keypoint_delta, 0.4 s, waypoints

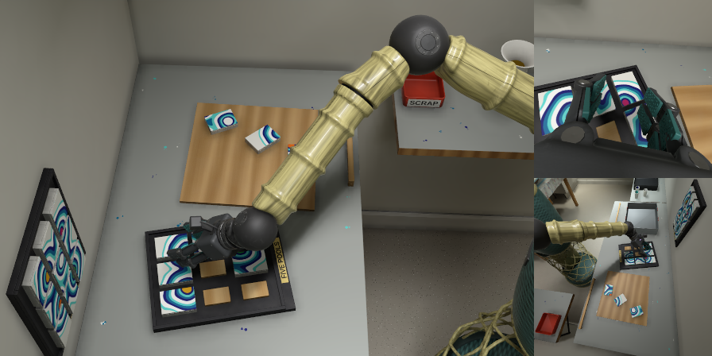R -164 1297 799, -66 70 28, 40 1 92, 64. Base. Camera 1384, 1 80 60, 100 -1 0

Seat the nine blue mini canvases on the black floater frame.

R472485576543529573614528516 B500500500
